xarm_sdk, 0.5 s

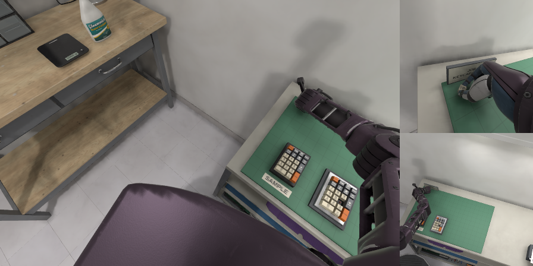R 682 -184 22, 42 23 -88, 49 -87 0, 3, tips 13 28 105, 13 51 106, 6 37 57, -8 33 51, -18 33 46. Base. Camera 109 25 588, 42 20 -89, 42 -91 0
arm.set_servo_cartesian([682.3, -184.3, 21.5, -180.0, -28.8, 29.0])
arm.set_gripper_position(37)
arm.move_thumb(12.7, 27.8, 104.6)
arm.move_index(12.9, 51.1, 105.8)
arm.move_middle(5.5, 36.7, 57.4)
arm.move_ring(-8.1, 33.5, 51.3)
arm.move_little(-18.0, 33.2, 46.4)
base.move(0.0, 0.0, 0.0)

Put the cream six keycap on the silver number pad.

arm.set_servo_cartesian([640.4, -206.8, 44.1, -180.0, -28.8, 42.7])
arm.set_gripper_position(2)
arm.move_thumb(13.6, 35.4, 102.5)
arm.move_index(13.8, 43.8, 103.8)
arm.move_middle(5.5, 36.7, 55.6)
arm.move_ring(-8.1, 34.5, 50.5)
arm.move_little(-17.9, 34.2, 45.6)
base.move(0.0, -0.1, 0.0)
